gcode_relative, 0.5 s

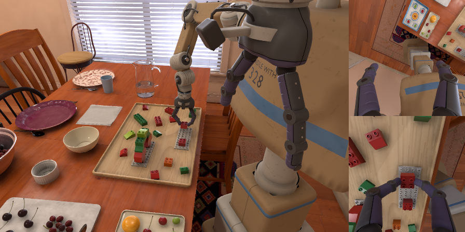R 124 -475 56, 0 -1 -100, -87 49 0, 25, tips 0 -20 145, 0 22 146. L 280 162 513, 0 0 -100, 0 -100 0, 126, tips 0 75 146, 0 -74 147. Base. Camera 468 371 695, -28 -79 -55, -94 34 -1

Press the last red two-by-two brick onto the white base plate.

T1 G91 G1 X-2.9 Y7.5 Z-8.9 A-0.2 B0.0 C-0.9 S9.9
